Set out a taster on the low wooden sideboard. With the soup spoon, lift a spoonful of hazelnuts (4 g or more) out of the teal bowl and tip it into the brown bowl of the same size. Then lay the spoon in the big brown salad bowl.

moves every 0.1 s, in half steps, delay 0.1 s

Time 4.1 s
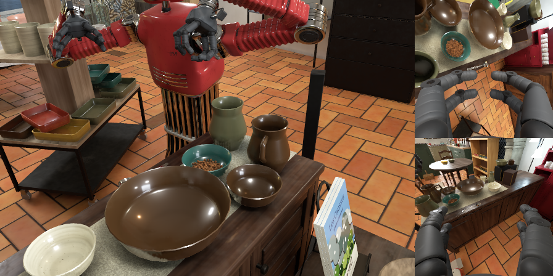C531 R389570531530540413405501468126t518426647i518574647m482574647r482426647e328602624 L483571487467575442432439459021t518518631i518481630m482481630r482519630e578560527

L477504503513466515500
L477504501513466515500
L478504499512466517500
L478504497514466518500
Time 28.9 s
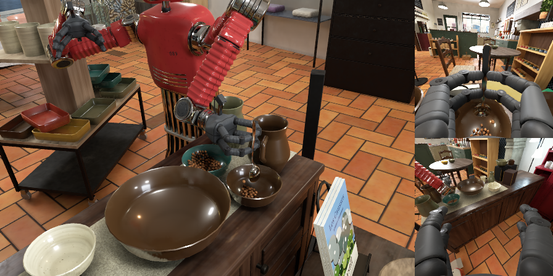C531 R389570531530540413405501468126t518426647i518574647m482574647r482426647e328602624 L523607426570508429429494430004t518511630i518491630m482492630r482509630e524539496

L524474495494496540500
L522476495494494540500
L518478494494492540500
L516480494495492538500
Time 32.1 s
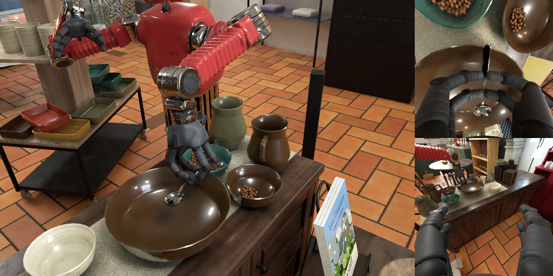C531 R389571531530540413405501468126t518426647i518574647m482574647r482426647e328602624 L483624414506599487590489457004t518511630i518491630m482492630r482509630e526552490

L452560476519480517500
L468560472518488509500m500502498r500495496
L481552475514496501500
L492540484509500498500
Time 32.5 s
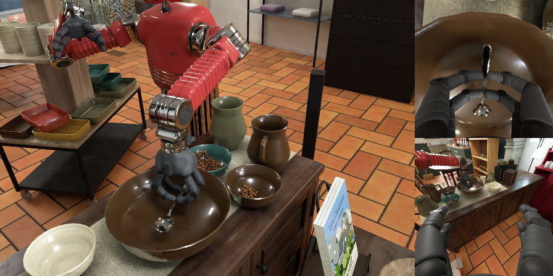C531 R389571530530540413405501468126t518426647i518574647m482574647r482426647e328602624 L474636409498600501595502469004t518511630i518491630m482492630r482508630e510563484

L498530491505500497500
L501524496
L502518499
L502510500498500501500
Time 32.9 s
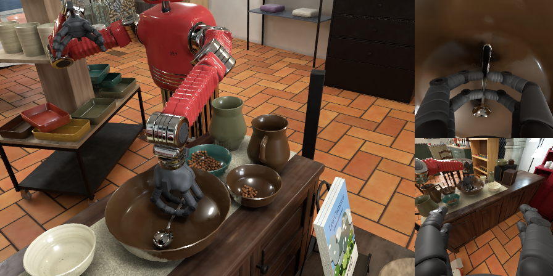C531 R389571531530540413405501468126t518426647i518574647m482574647r482426647e328602624 L473643408500600505595502469004t518511630i518491630m482492630r482508630e499572482

L501504502
L501500502
hold
hold
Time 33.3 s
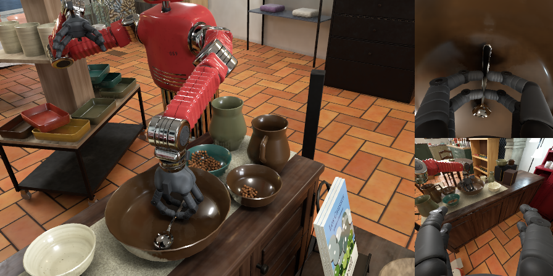C531 R389570531530540413405501468126t518426647i518574647m482574647r482426647e328602624 L473644408499600504595502469004t518511630i518491630m482492630r482508630e501573482

Lt500499500i500501500m500501500r500498499
Lt500501500i500501500m500501500r500499500
Li500499500m500499500r500501500
hold
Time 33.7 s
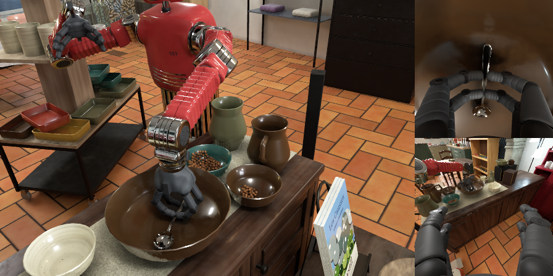C531 R389571531530540413405501468126t518426647i518574647m482574647r482426647e328602624 L473644408499600504595502469005t518512630i518491630m482492630r482508630e501573482

Lt500501500i500498500m500498500r500502500
Lt500502500i500498500m500498500r500502500
Lt500505500i500494500m500494500r500506500
Lt500507500i500491500m500491500r500509500
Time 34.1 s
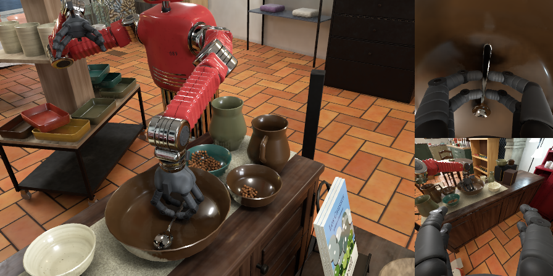C531 R389571531530540413405501468126t518426647i518574647m482574647r482426647e328602624 L473644408499600504595502469008t518513630i518489630m482490630r482510630e501573482

Lt500505500
Lt500502501
hold
hold
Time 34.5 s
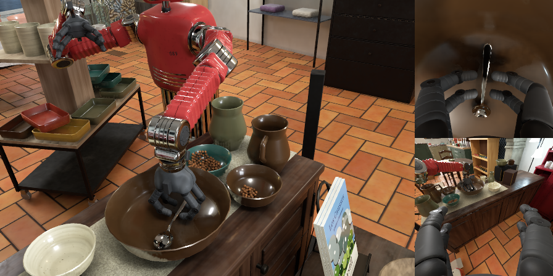C531 R389571531530540413405501468126t518426647i518574647m482574647r482426647e328602624 L473644408499600504595502469022t518519630i518481630m482481630r482518630e501573482

L500494500
L500488500
L501474502
L501454502
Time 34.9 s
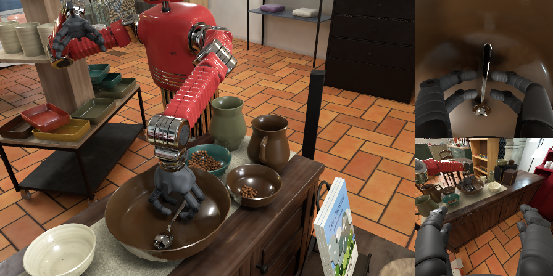C531 R389571531530540413405501468126t518426647i518574647m482574647r482426647e328602624 L473643408499600504595502469022t518519631i518481630m482481630r482519630e500572482

L501432502
L501418504498500500500
L502414511491500502500e545444509
L505418520485500503500e574428518
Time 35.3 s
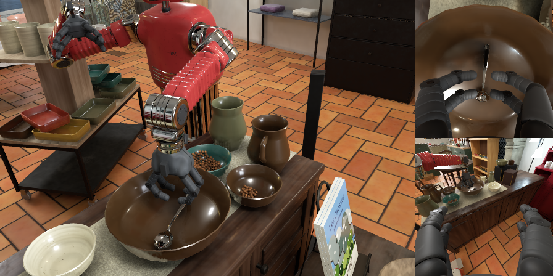C531 R389571530530540413405501468126t518426647i518574647m482574647r482426647e328602624 L473630408499600502595501469022t518519631i518481630m482481630r482519630e501566483

L508422525481500504500e585430525
L509432531477500503500e589438532
L506436536472500506500e598448538
L510440544468500507500e601460541
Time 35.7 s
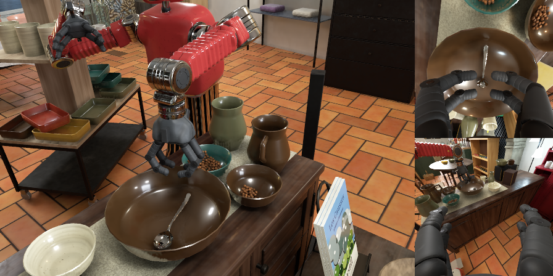C531 R389571530530540413405501468126t518426647i518574647m482574647r482426647e328602624 L475615413497599487595499469022t518519631i518481630m482481630r482519630e518552488

L510446546468500507500
L508456543468500505500
L509466541468500505500
L506472534474500504500
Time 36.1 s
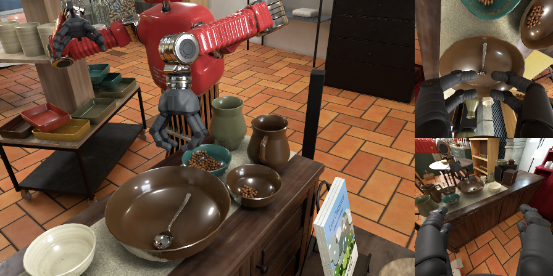C531 R389571531530540413405501468126t518426647i518574647m482574647r482426647e328602624 L476605421493593464595495470022t518519631i518481630m482481630r482519630e538546497

L504480526483500504500
L501488515489500502500
hold
hold
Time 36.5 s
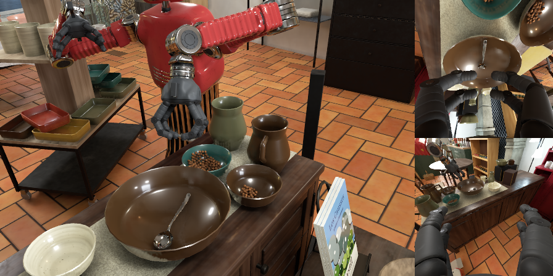C531 R389571531530540413405501468126t518426647i518574647m482574647r482426647e328602624 L477602425491588453595494470022t518519631i518481630m482481630r482519630e548547502

hold
hold
hold
hold
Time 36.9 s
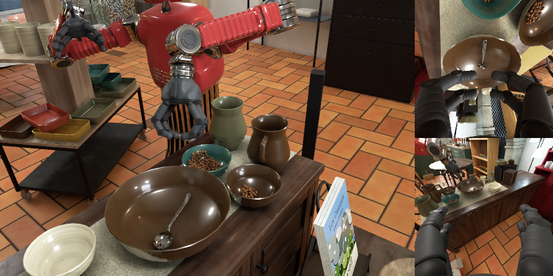C531 R389571531530540413405501468126t518426647i518574647m482574647r482426647e328602624 L477602425491588453595494470022t518519631i518481630m482481630r482519630e548547502

hold
hold
hold
hold
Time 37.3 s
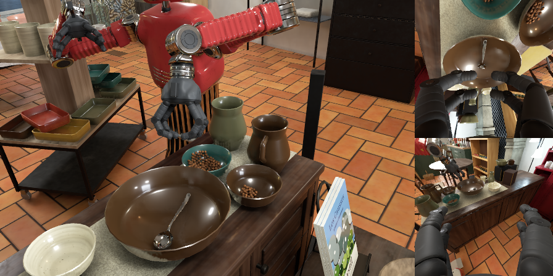C531 R389570531530540413405501468126t518426647i518574647m482574647r482426647e328602624 L477602425491588453595494470022t518519631i518481630m482481630r482519630e548547502

done
